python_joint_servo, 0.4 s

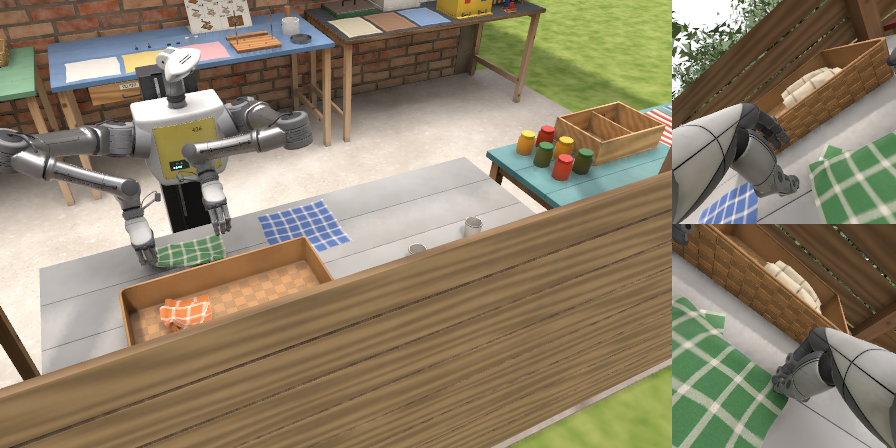R joints 106 75 -110 138 -127 61 -82, 469 -225 49, 0 0 -100, 100 0 0, 0, tips 17 43 135, 25 50 134, 9 54 136, -11 51 131. L joints 101 35 -80 131 -128 102 -64, 476 -3 115, 27 0 -96, -96 0 -27, 51, tips 13 -17 134, 25 -84 136, 6 -84 135, -11 -85 131. Torso joints 566. Base. Camera 1845 -213 1188, -71 33 -62, 42 91 0
right.servo_j([1.856, 1.316, -1.925, 2.409, -2.221, 1.060, -1.439])
right.gripper.move(0.000)
right.move_thumb(0.017, 0.043, 0.135)
right.move_index(0.025, 0.050, 0.134)
right.move_middle(0.009, 0.054, 0.136)
right.move_ring(-0.011, 0.051, 0.131)
left.servo_j([1.767, 0.604, -1.402, 2.284, -2.232, 1.773, -1.113])
left.gripper.move(0.051)
left.move_thumb(0.013, -0.017, 0.134)
left.move_index(0.025, -0.084, 0.136)
left.move_middle(0.006, -0.084, 0.135)
left.move_ring(-0.011, -0.085, 0.131)
torso.move(0.566)
base.move(0.000, 0.000, 0.000)

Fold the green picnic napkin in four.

right.servo_j([1.859, 1.317, -1.924, 2.409, -2.218, 1.061, -1.440])
right.move_thumb(0.022, 0.081, 0.116)
right.move_index(0.019, 0.033, 0.126)
right.move_middle(0.005, 0.041, 0.129)
right.move_ring(-0.011, 0.052, 0.131)
left.servo_j([1.863, 0.410, -1.665, 2.257, -2.405, 1.810, -0.850])
left.move_thumb(0.013, -0.016, 0.134)
left.move_index(0.025, -0.085, 0.136)
left.move_middle(0.006, -0.085, 0.135)
left.move_ring(-0.011, -0.085, 0.132)
torso.move(0.565)
